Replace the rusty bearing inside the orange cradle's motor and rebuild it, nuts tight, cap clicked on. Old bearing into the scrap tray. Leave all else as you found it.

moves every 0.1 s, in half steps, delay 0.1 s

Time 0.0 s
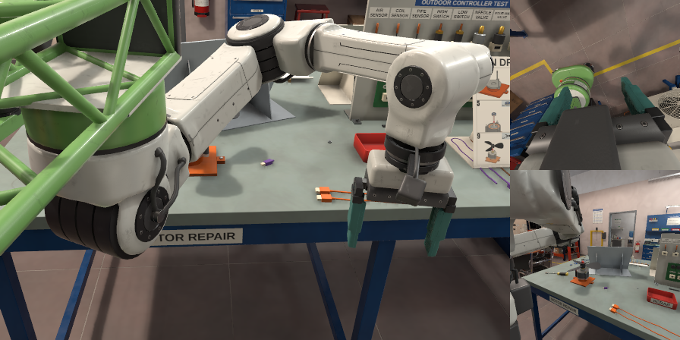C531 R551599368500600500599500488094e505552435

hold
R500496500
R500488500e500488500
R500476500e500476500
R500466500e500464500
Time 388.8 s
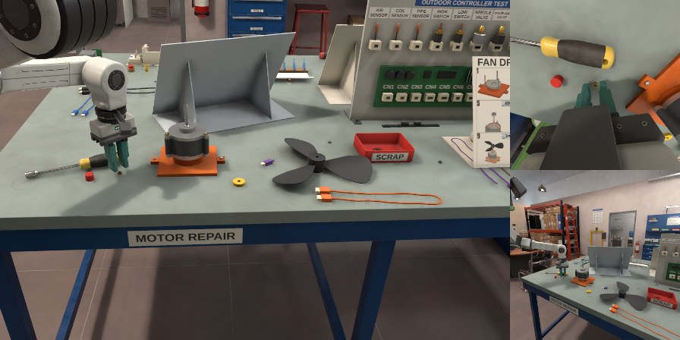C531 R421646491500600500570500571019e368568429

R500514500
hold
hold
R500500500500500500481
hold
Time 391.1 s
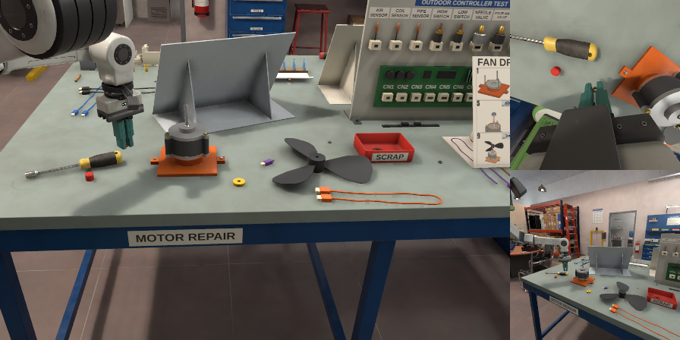C531 R428627497500600500570500571009e371558441

R570450555e551478573
R572458558e559480573
R577468560e566482572
R577476560e569484567
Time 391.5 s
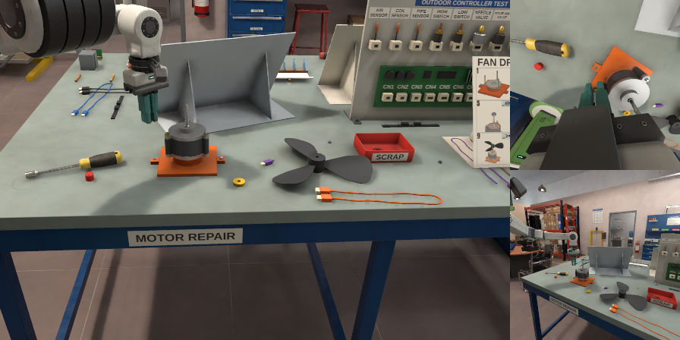C531 R443617509500600500570500571009e383554456

R572492558e571490560
R564506552
R547520538
R529532522
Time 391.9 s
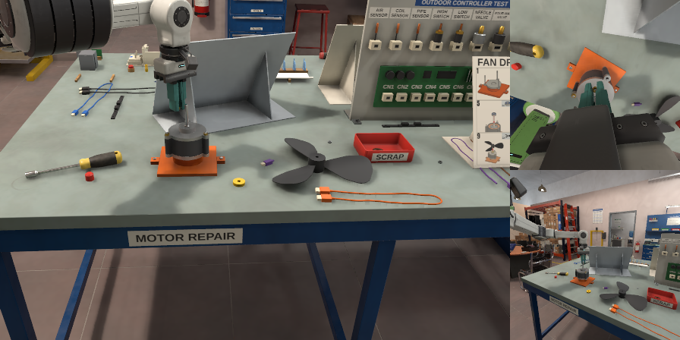C531 R458616520500600499570500571009e396553467

R513532510
R504524502
R500512500
hold
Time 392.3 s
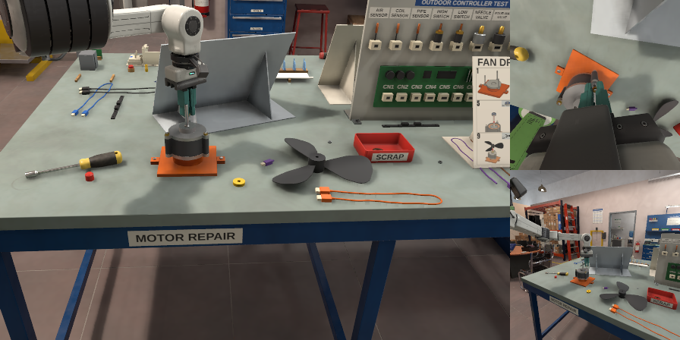C531 R460621522500600500570500572009e399556467

hold
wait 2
R499500499
R499504499
R500508500
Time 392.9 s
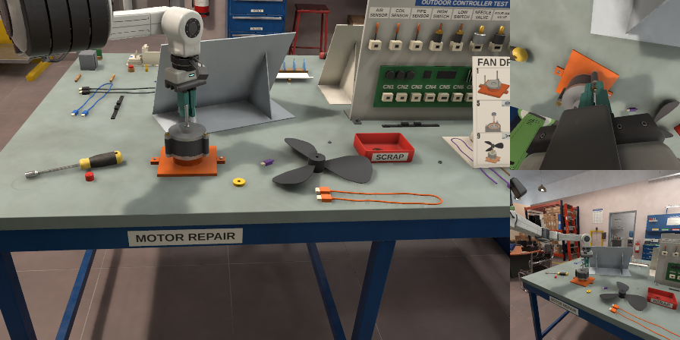C531 R460622522500600500570500571009e399556467

R500508500
R501508499
R499506499
hold
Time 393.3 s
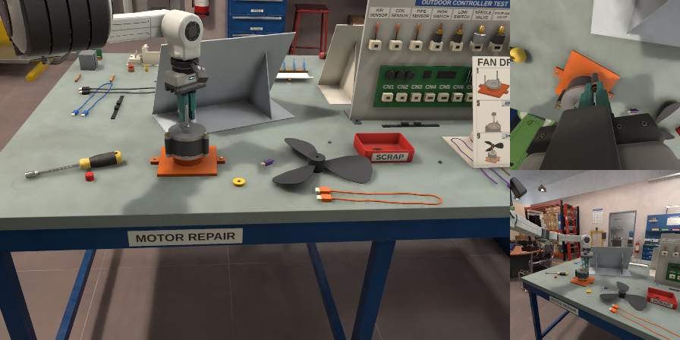C531 R460624522500600500570500571009e399557467

R500502500
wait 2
R501502499500540500500
R501502499500582500500e500484506
R501502499500600500500
R500502500500602500500
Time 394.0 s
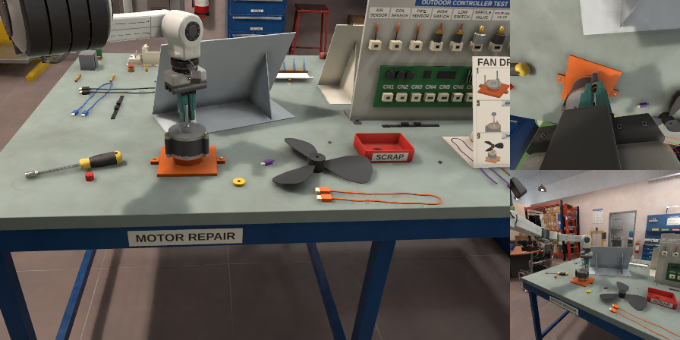C531 R460624522500600500591500541009e399555468

R500502500500602500500e500488503
R499502499500602500500
R499502499500602500500
R499502499501600501500e498486504
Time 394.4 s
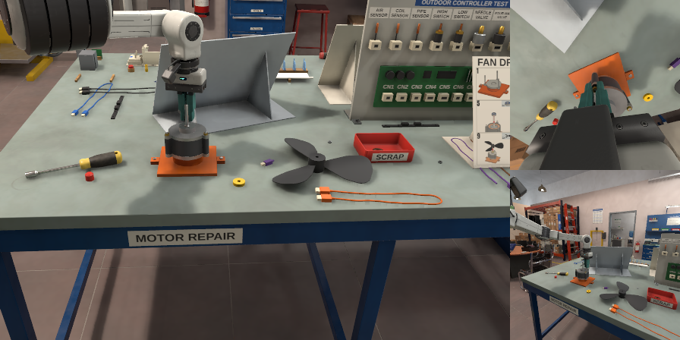C531 R460624522500600500595499468009e399553468

R499502499501600501500
R499502499500602500500
R497502500500602500500e500488503
R497502500500600500500
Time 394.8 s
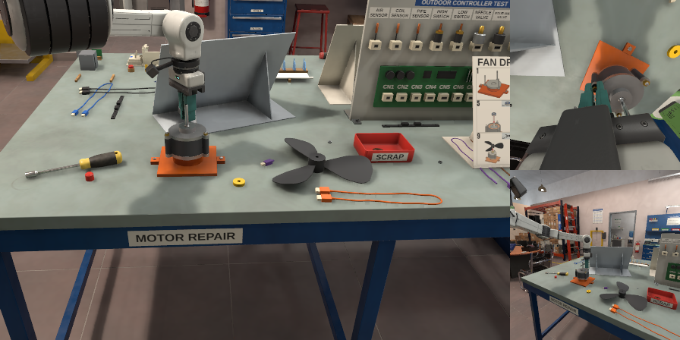C531 R461624522500600500556500417009e399551469

R497502500501600501500
R497502500501594501510e500490503
R496502501501560501500
R496502501500522500500
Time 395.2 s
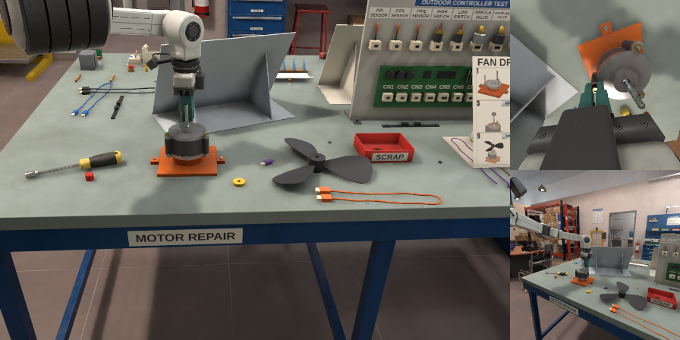C531 R461624522500600500482500402009e399548469

R499500501500504500500
R500498500500492500500
R500498500500456500500
R500500500500416500500e499504499
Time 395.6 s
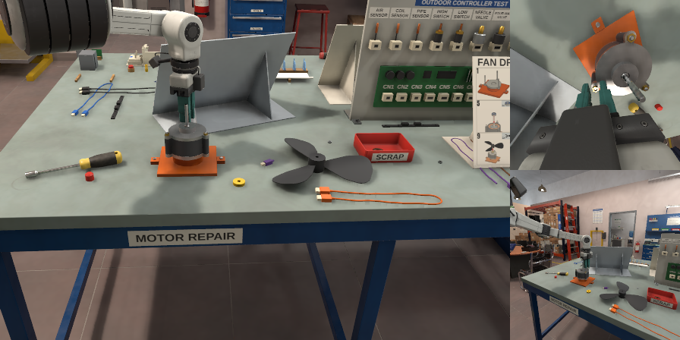C531 R460624522500600500484500401019e399549469

R501500499500398500500
R501498499499394501500
R500498500499392501500e503512497
R500500500500392500500
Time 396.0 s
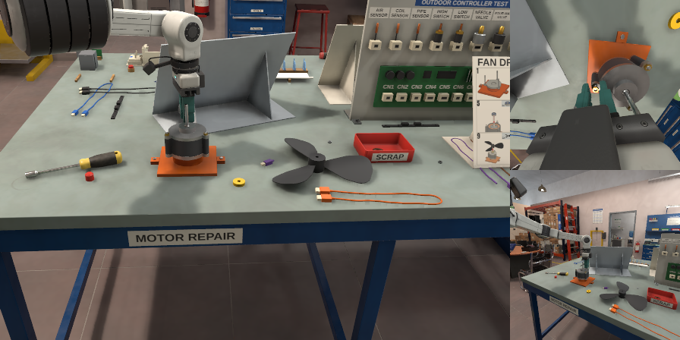C531 R460624522500600499554499416019e399551469

R500500500500392500500e500508497
R500500500500392500500
R500498500500394500500
R499500499499394501500e499510496
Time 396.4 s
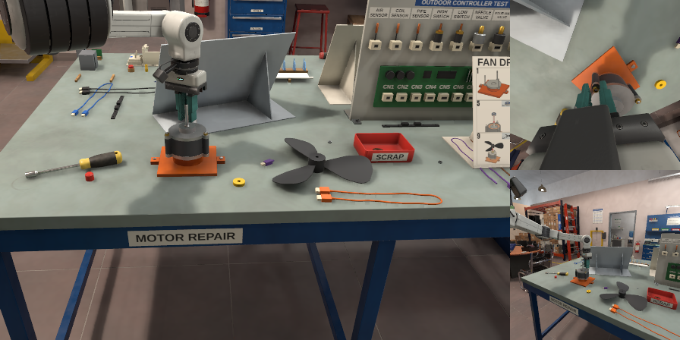C531 R460624522500600500598500479019e399554468

R500500500499392501500
R500498500500392500500
R501500499500392500500e500514494
R500500500500392500500
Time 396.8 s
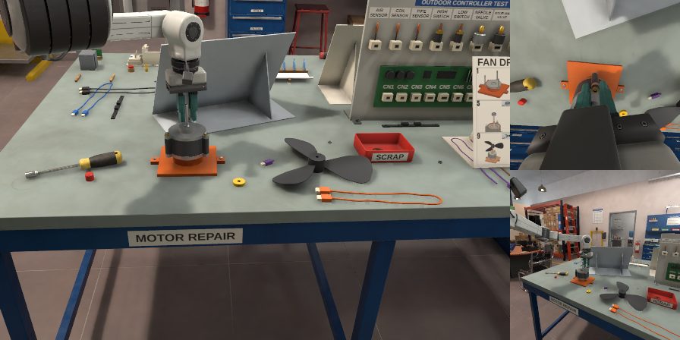C531 R460624522500600500584500554019e399556467

R501500499500394500500
R499500499500400500500e502514496
R500498500500436500500
R500498500500476500500
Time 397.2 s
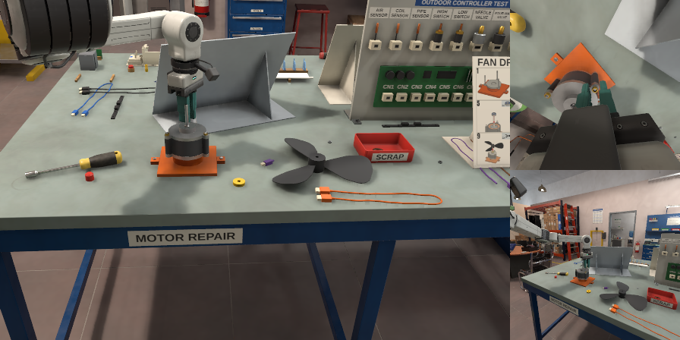C531 R460624522500600500532500595019e399559466

hold
hold
R500500500500500500481
hold
hold
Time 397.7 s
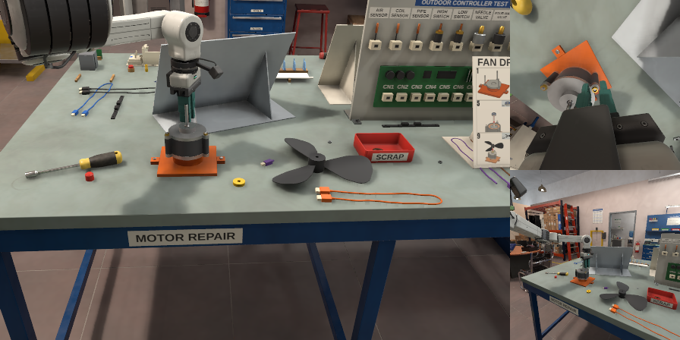C531 R460624522500600500522500598017e399559466

R501498499500508500500
R501498501500544500500
R501498501500584500500
R501498501500604500500e498480507
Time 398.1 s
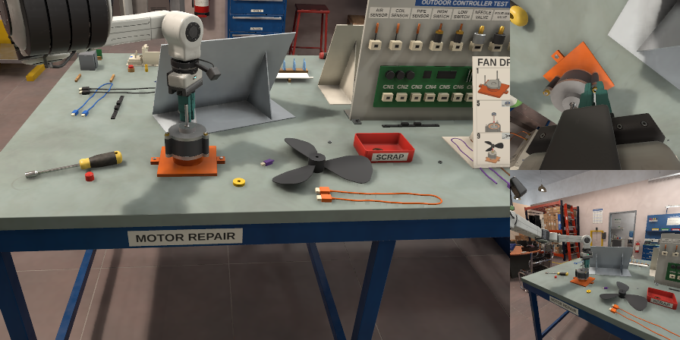C531 R460624522500600499550501587009e400558466

R501498501501608499500
R500498500501608499500
R500498500501606499500e497480506
R500498500500606500500
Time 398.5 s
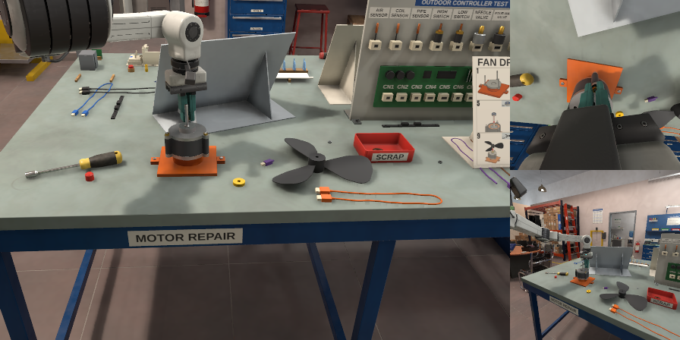C531 R460624522500600500597500526009e399555468

R500498500501608501500
R500500500503608500500e498486504
R500500500501606499500
R500500500500606500500
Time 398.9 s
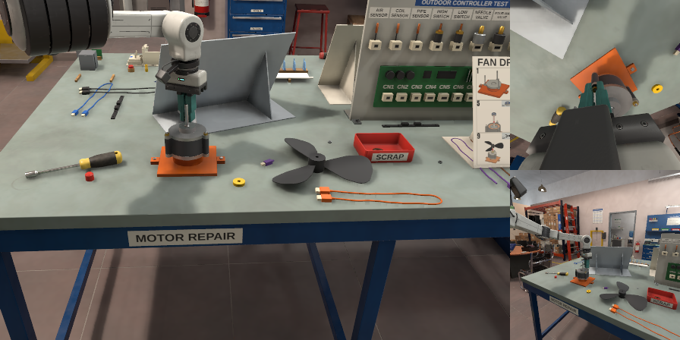C531 R460624522500600500587500450009e399552468

R500500500500608500500e501488504
R500500500500608500500
R500500500500606500500
R500500500500606500500e500488503
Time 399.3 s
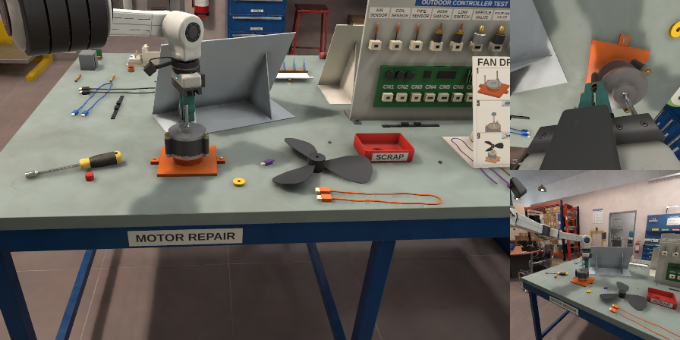C531 R460624522500600499526499403009e399550469

R500500500501600499510
R499500501503564500500
R499500501501524501500
R500498500500504500500
